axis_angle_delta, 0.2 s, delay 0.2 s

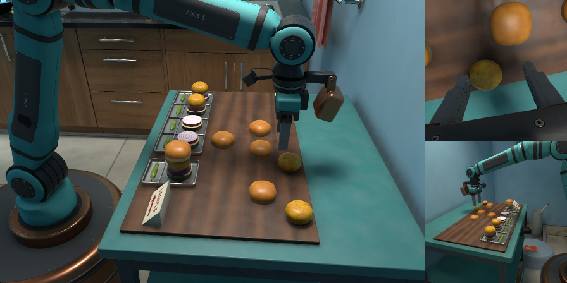R 794 -98 84, 0 0 -100, 0 100 0, 66. Base. Camera 712 -794 518, -10 83 -55, 99 11 -1

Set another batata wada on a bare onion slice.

position: 2.4 -2.2 -1.9; rotation: -0.83 -0.56 0.07 0.5
base: 0.0 0.0 0.0
